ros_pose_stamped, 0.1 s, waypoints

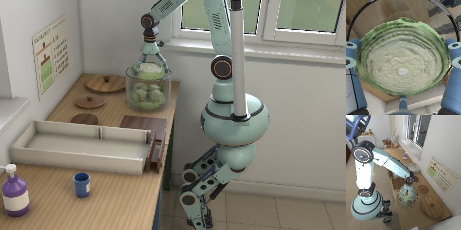R 341 -95 178, 0 0 -100, -46 89 0, 142, tips 0 -89 141, 76 43 142, -83 47 137. Base. Camera 80 1771 924, 6 -88 -47, -99 -10 5
pose: {position: {x: 0.3409, y: -0.0954, z: 0.1778}, orientation: {x: -0.235, y: 0.972, z: -0.001, w: 0.000}}
gripper: {position: 0.1421}
thumb: {thumb_x: 0.0000, thumb_y: -0.0891, thumb_z: 0.1415}
index: {index_x: 0.0762, index_y: 0.0435, index_z: 0.1419}
middle: {middle_x: -0.0826, middle_y: 0.0474, middle_z: 0.1375}
base: {forward: 0.0000, left: 0.0000, turn_left: 0.000}

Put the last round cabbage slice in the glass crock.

pose: {position: {x: 0.3410, y: -0.0954, z: 0.1290}, orientation: {x: -0.238, y: 0.971, z: 0.000, w: 0.003}}
thumb: {thumb_x: 0.0010, thumb_y: -0.0580, thumb_z: 0.1495}
index: {index_x: 0.0364, index_y: 0.0200, index_z: 0.1497}
middle: {middle_x: -0.0443, middle_y: 0.0217, middle_z: 0.1495}
base: {forward: -0.0003, left: 0.0003, turn_left: 0.000}
